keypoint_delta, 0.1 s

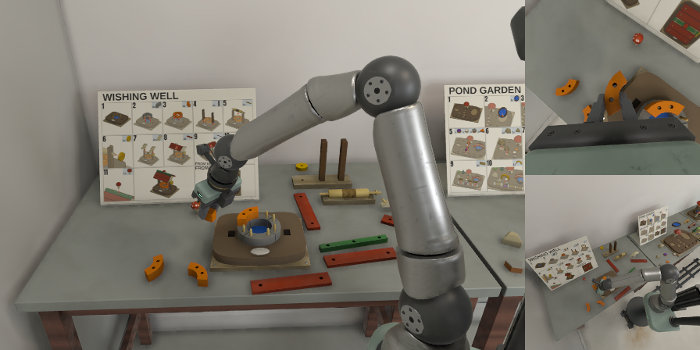R -142 582 871, -33 89 31, 70 0 72, 27. Camera 1611, 0 48 88, 100 1 0

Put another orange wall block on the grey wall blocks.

R555508501499497496474497484
